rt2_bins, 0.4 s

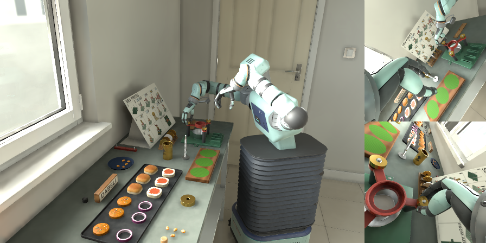R 547 -101 900, -1 1 -100, 84 55 0, 19, tips 10 22 104, 18 54 105, 4 54 105. L 431 202 1090, 0 0 -100, -76 65 0, 40, tips 13 -13 105, 18 -66 106, 3 -66 105. Base. Camera 871 1494 1531, -17 -92 -36, -98 17 1

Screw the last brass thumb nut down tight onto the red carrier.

0 128 128 129 127 127 80 241 128 128 128 128 128 128 128 128 128 128 128 128 128 128 128 128 128 128 128 128 128 128 128 128 128 128 128 128
